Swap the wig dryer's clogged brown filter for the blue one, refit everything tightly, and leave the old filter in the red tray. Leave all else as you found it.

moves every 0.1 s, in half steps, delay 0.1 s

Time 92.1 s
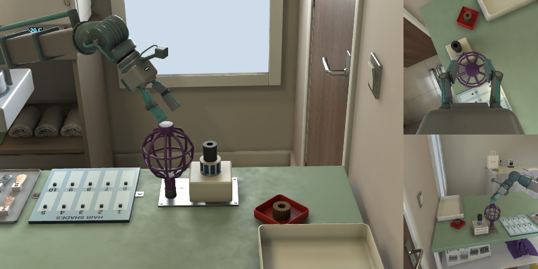C528 R477658590558577474460500409056e427622621

R498500499
hold
hold
R500518500
R500536500
R500546500
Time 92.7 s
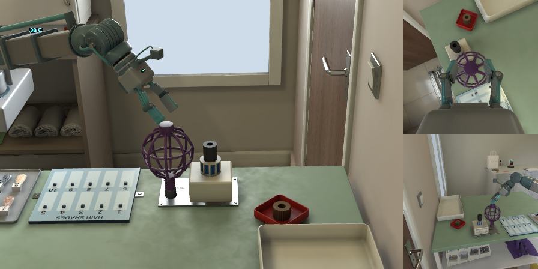C528 R476659589560576473459500409056e426623622

R500544500
R499530502
hold
R500504500
R500500500500500500460
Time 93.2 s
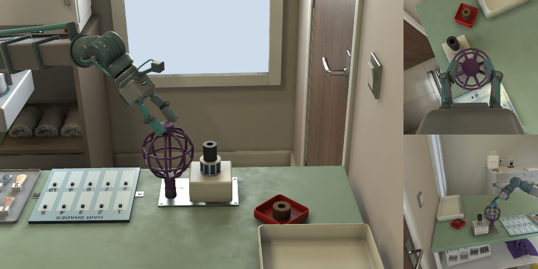C528 R476667590560576473459500409056e425630622

R500500500500500500460
R500500500500500500460
R500500500500500500460
R500500500500500500463
hold
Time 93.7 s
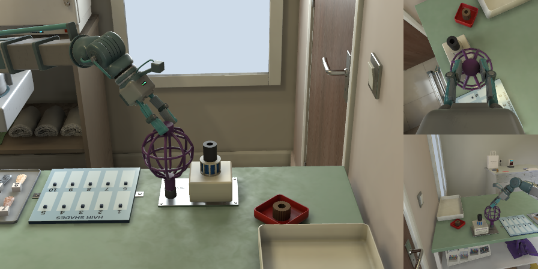C528 R476667590560576473459500409037e425630622

hold
hold
R500480500
R500460500
R500442500
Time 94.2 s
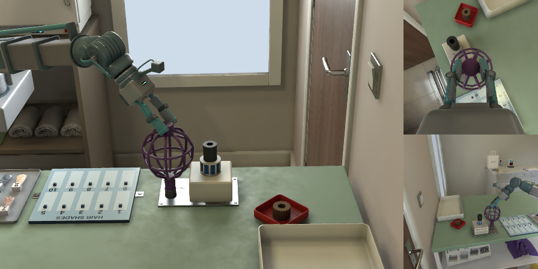C528 R476666590560576473459500409036e425629622

R500432500
R504420500
R512406502
R528394504
R542390507
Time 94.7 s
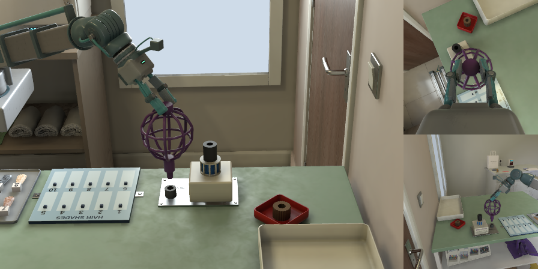C528 R477651590559576473459500409036e427616622

R560394510
R575404514
R591422513
R599446515
R586482513
